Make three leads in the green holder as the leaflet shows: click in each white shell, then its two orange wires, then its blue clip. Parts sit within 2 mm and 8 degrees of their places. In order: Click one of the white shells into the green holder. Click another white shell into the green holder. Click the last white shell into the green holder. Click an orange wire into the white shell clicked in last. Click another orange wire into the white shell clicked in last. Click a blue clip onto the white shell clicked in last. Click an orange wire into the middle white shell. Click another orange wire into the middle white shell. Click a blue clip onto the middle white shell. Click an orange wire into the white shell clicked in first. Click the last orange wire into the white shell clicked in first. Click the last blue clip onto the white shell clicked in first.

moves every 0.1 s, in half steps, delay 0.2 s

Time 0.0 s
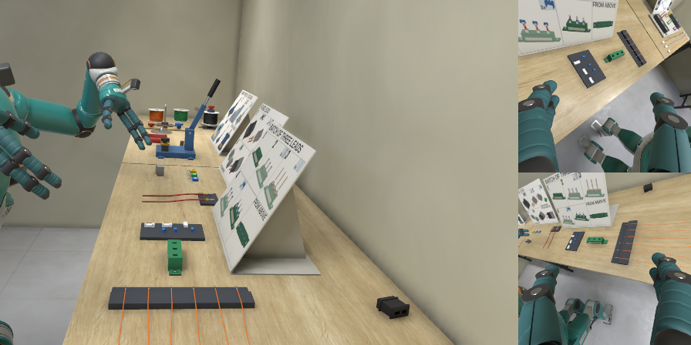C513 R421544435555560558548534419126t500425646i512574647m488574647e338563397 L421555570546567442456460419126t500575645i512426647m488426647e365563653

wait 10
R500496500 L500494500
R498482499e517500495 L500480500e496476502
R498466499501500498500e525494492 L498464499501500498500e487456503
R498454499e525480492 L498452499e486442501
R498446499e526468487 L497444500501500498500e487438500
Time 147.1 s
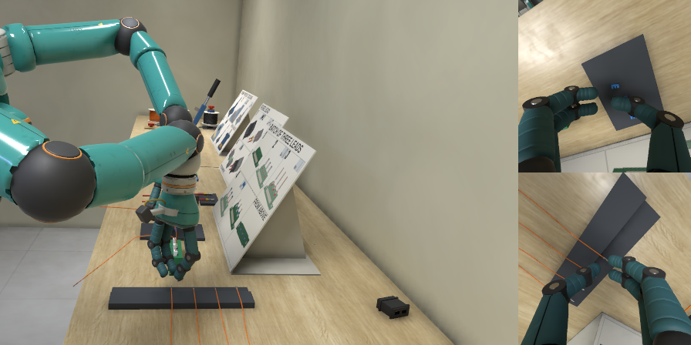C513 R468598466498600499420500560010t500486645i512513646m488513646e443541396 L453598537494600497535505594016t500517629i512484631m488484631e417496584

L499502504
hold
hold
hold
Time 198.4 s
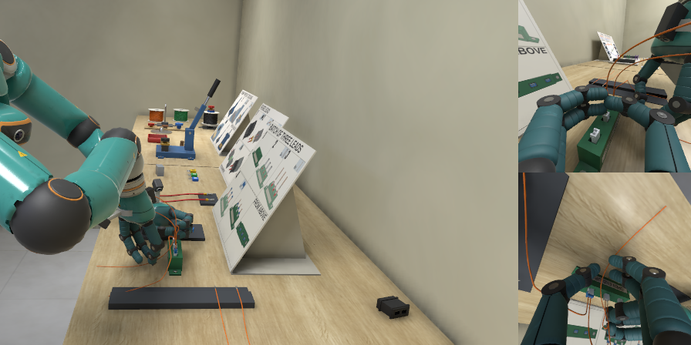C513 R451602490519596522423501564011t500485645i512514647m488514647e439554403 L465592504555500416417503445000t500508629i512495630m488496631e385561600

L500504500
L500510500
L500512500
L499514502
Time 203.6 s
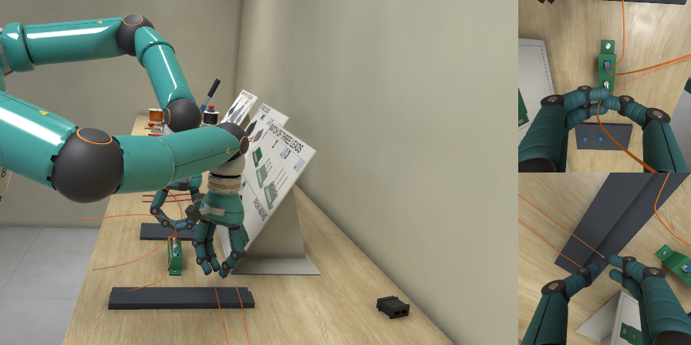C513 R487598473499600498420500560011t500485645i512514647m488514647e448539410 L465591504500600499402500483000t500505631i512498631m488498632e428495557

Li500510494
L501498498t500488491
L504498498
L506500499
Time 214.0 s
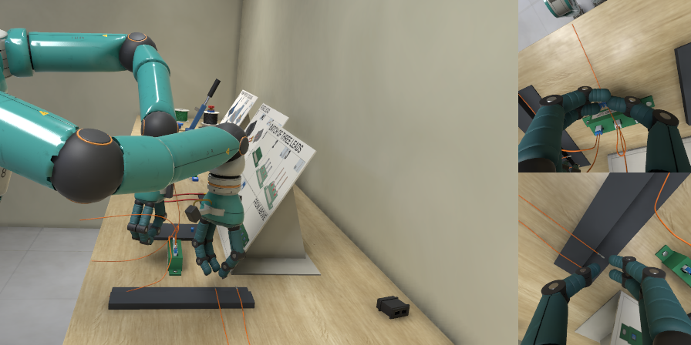C513 R487598473499600498420500560011t500485645i512514647m488514647e448539410 L450598501494600495527507596001t500511629i512499628m488487631e428505564

hold
L507500501
L516500503
L523500506
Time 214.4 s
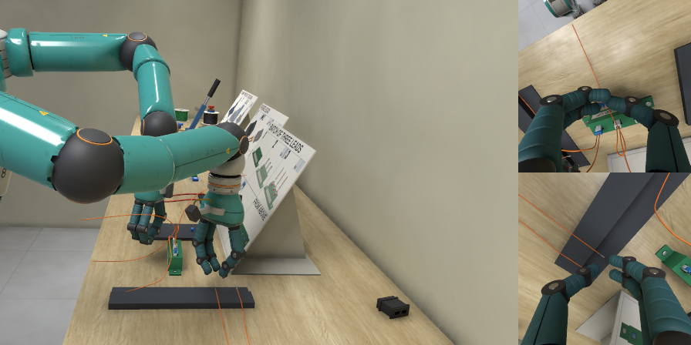C513 R487598473499600498420500560011t500485645i512514647m488514647e448539410 L450598501494600495527506596001t500511629i512499628m488487631e428505564

L528500507
L528502507502498501500
L526502506
L525500505
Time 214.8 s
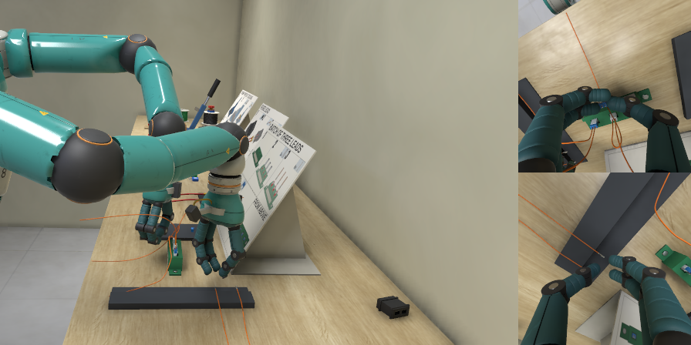C513 R487598473499600498420500560011t500485645i512514647m488514647e448539410 L454598502494600495527506596001t500511629i512499628m488487631e428506564

L519500502
L509500502
hold
hold
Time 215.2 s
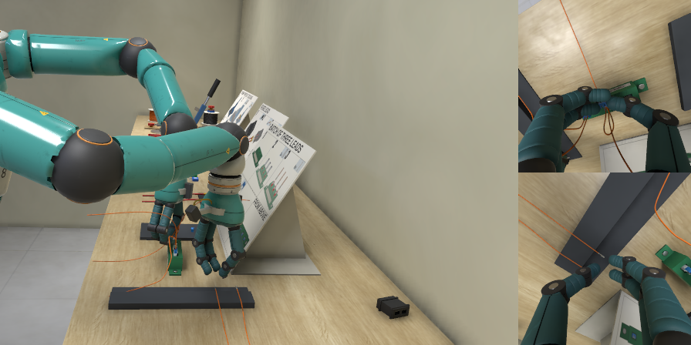C513 R487598473499600498420500560011t500485645i512514647m488514647e448539410 L460598503493600496526506596001t500511629i512499628m488487631e429508563

hold
hold
L500500497
L497500495
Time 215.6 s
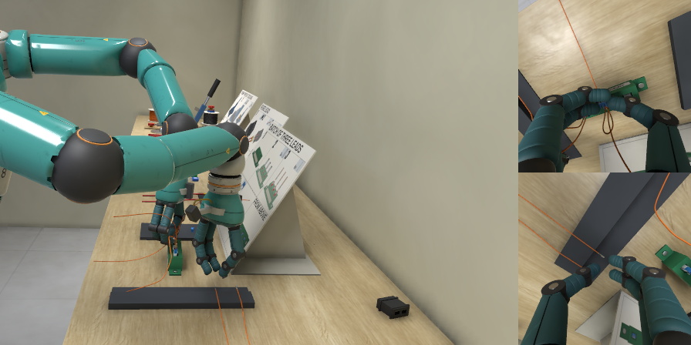C513 R487598473499600498420500560011t500485645i512514647m488514647e448539410 L460598503494600496526506596001t500511629i512499628m488487631e429508563

L491498485
L489496478
L492490475
L496482476
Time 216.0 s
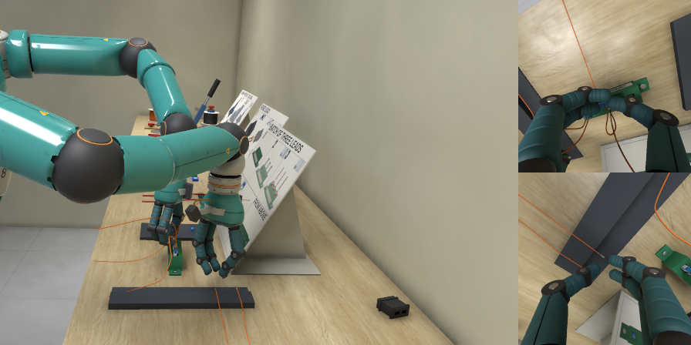C513 R487598473499600498420500560011t500485645i512514647m488514647e448539410 L460598502494600496526506596001t500511629i512499628m488487631e429508562

L495468483
L496454492e496468499
L497446497e493462505
L495446503e492464509
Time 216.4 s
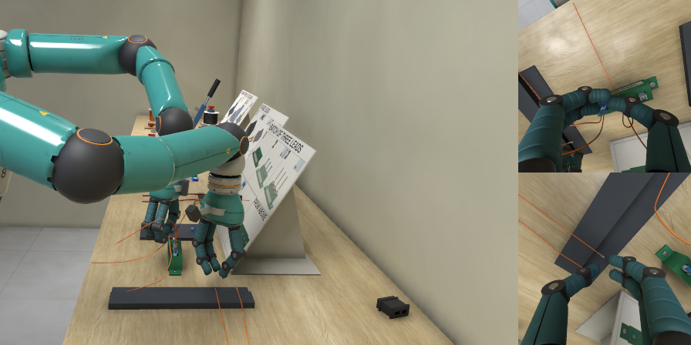C513 R487598473499600498420500560011t500485645i512514647m488514647e448539410 L458594497494600496526506596001t500511629i512499628m488487631e429506559

L489460517
L485470531
L481484546
L478494552
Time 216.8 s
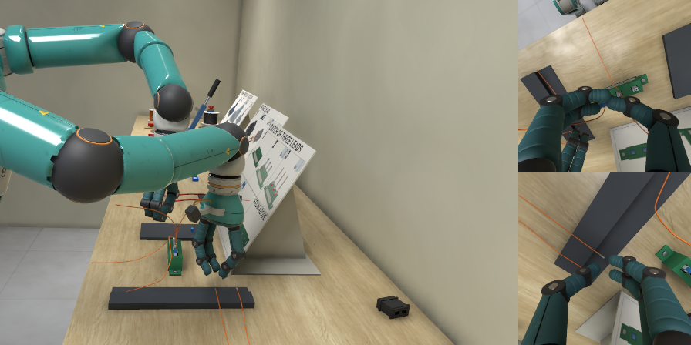C513 R487598473499600498420500560011t500485645i512514647m488514647e448539410 L457584497494600496526506596001t500511629i512499628m488487631e428498562

L483500540
L490502525
L496502512
hold
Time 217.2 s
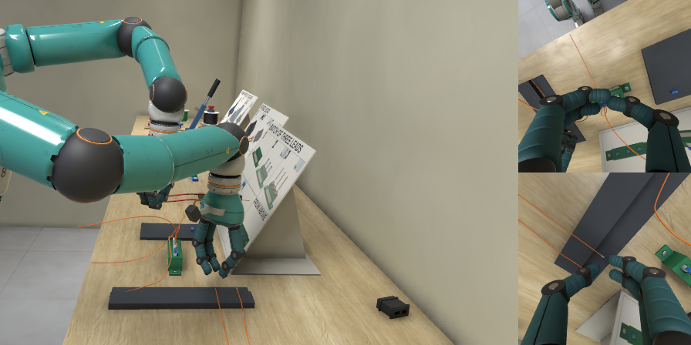C513 R487598473499600498420500560011t500485645i512514647m488514647e448539410 L452581507494600496526506596001t500511629i512499628m488487631e424496572

hold
hold
hold
hold
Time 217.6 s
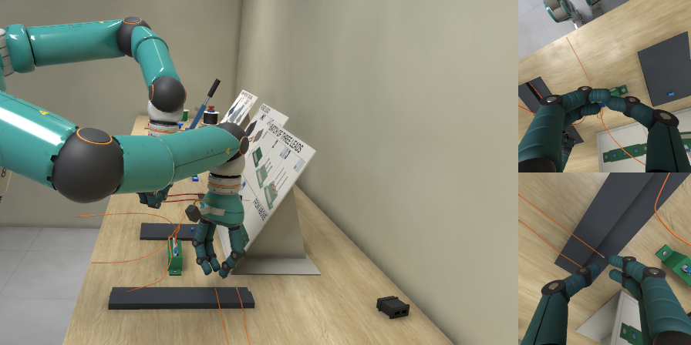C513 R487598473499600498420500560011t500485645i512514647m488514647e448539410 L452581509494600496526506596001t500511629i512499628m488487631e423496573

hold
hold
hold
hold
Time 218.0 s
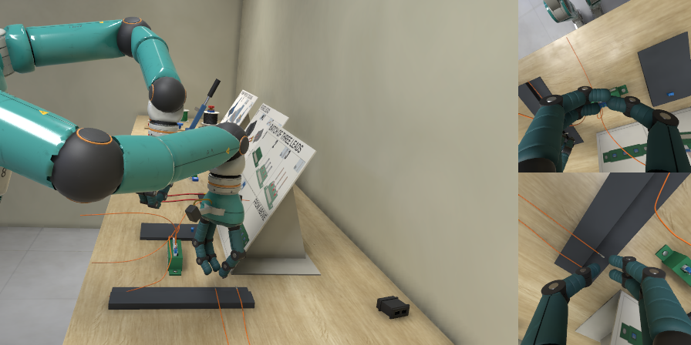C513 R487598473499600498420500560011t500485645i512514647m488514647e448539410 L452581509494600496526506596001t500511629i512499628m488487631e423496573

hold
hold
L502506501
L506514505
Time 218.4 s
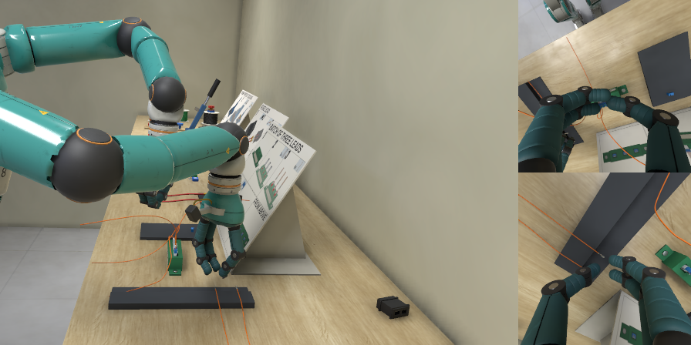C513 R487598473499600498420500560011t500485645i512514647m488514647e448539410 L452581509494600496526506596001t500511629i512499628m488487631e423496573

L512530507e504514498
L517542511e507520495
L517550511e507528495
L515548507e508530493
